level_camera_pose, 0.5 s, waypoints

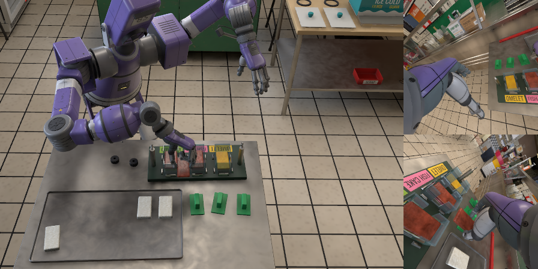R -33 1086 957, 2 93 -36, 100 0 5, 25, tips 15 18 124, 15 72 125, 6 44 69, -10 41 61. L 186 887 1165, 0 100 0, -50 0 87, 96, tips 15 12 123, 21 -106 124, 4 -106 125, -13 -107 122. Base. Camera 2019, 2 70 71, 100 -3 0
R492772489502593464600500505025t500500500i500500500m500500500r500500500 L546722541500600500450500587096t500500500i500500500m500500500r500500500 B500500500

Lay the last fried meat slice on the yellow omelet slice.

R525768511502593464600500505010t500504500i500497500m500499501r500500501
